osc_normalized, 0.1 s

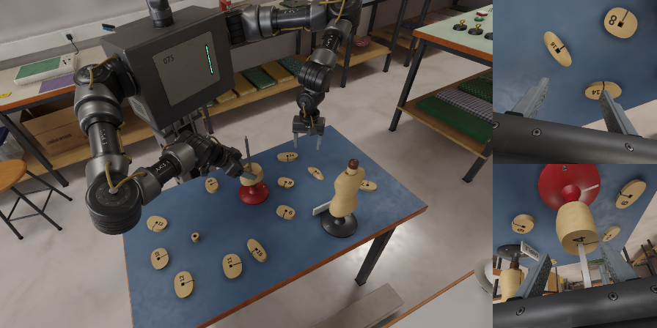R 366 -14 150, 22 60 -77, -94 35 0, 71. L 431 241 122, 0 0 -100, -87 -50 0, 73. Base. Camera 861 -409 809, -56 44 -71, 70 71 -11

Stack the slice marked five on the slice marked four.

[0.048, -0.135, 0.018, -0.045, 0.012, 0.056, -0.30, 0.000, 0.000, 0.000, 0.000, 0.000, 0.000, -0.32, 0.000, 0.000, 0.000]
